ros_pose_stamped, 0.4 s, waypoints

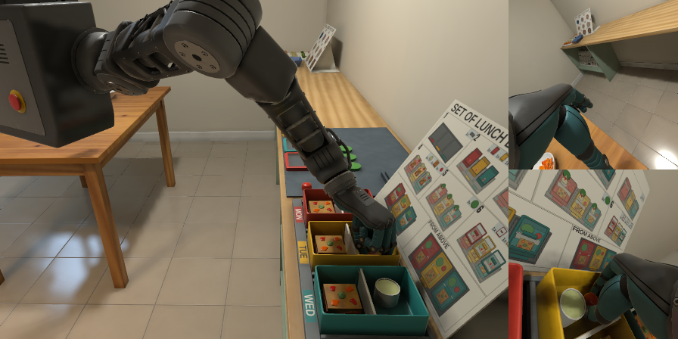R 118 -743 31, -16 -15 -97, -25 -95 19, 11, tips 15 29 125, 15 65 125, 7 44 66, -10 41 59. L 380 382 237, 0 0 -100, -100 0 0, 96, tips 15 12 123, 21 -106 124, 4 -106 125, -13 -107 122. Base. Camera -469 -824 495, 77 45 -44, 49 -87 -3
right_pose: {position: {x: 0.1180, y: -0.7429, z: 0.0308}, orientation: {x: 0.985, y: -0.132, z: -0.072, w: 0.087}}
right_gripper: {position: 0.0107}
right_thumb: {thumb_x: 0.0150, thumb_y: 0.0287, thumb_z: 0.1246}
right_index: {index_x: 0.0152, index_y: 0.0649, index_z: 0.1254}
right_middle: {middle_x: 0.0068, middle_y: 0.0439, middle_z: 0.0661}
right_ring: {ring_x: -0.0102, ring_y: 0.0414, ring_z: 0.0590}
left_pose: {position: {x: 0.3803, y: 0.3819, z: 0.2373}, orientation: {x: 0.707, y: -0.707, z: 0.000, w: 0.000}}
left_gripper: {position: 0.0960}
left_thumb: {thumb_x: 0.0150, thumb_y: 0.0120, thumb_z: 0.1231}
left_index: {index_x: 0.0211, index_y: -0.1057, index_z: 0.1242}
left_middle: {middle_x: 0.0040, middle_y: -0.1062, middle_z: 0.1253}
left_ring: {ring_x: -0.0125, ring_y: -0.1069, ring_z: 0.1215}
base: {forward: 0.0000, left: 0.0000, turn_left: 0.000}

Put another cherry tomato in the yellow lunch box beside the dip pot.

right_pose: {position: {x: 0.1186, y: -0.7441, z: 0.0315}, orientation: {x: 0.985, y: -0.132, z: -0.072, w: 0.087}}
right_gripper: {position: 0.0081}
right_thumb: {thumb_x: 0.0150, thumb_y: 0.0297, thumb_z: 0.1246}
right_index: {index_x: 0.0152, index_y: 0.0639, index_z: 0.1254}
right_middle: {middle_x: 0.0067, middle_y: 0.0439, middle_z: 0.0668}
right_ring: {ring_x: -0.0102, ring_y: 0.0409, ring_z: 0.0592}
base: {forward: 0.0001, left: 0.0000, turn_left: 0.000}
